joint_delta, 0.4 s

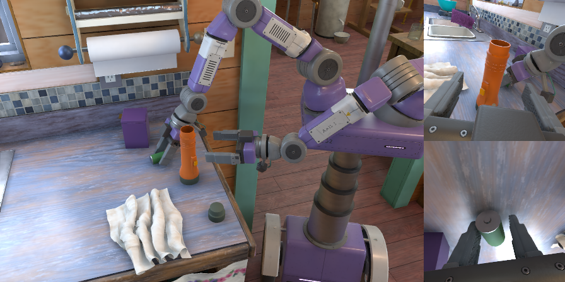R joints 64 29 -4 109 -11 -9 -2, 258 -650 930, 30 -44 -85, 83 56 0, 45. L joints -38 82 15 75 -67 -37 17, 333 -466 1055, -6 -99 -14, -100 6 0, 94. Torso joints 311. Camera 1142 -346 1676, -79 -12 -59, -16 99 0

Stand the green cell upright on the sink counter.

R505501495548497391497500 L500500500500499500501500
